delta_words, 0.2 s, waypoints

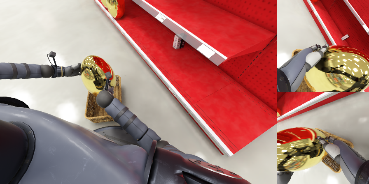R -263 576 427, -81 33 49, 55 72 43, 32, tips 68 88 87, 32 131 108, 6 141 115, -21 132 109, -46 111 97. L -337 563 540, 92 35 -19, -5 -39 -92, 33, tips 68 -88 86, 32 -131 109, 6 -140 115, -21 -133 109, -46 -111 95. Camera 889, -5 82 56, 100 6 0

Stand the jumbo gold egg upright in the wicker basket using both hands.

R left 19 up 1 away 6 tipaway 1 ccw 2 tipleft 1 close 14t500500500i505487507m500500499r500500500l500501498 L left 6 down 1 near 3 tipnear 1 cw 2 tipright 1 close 3t501500500i500500500m499507505r503515510l500500500
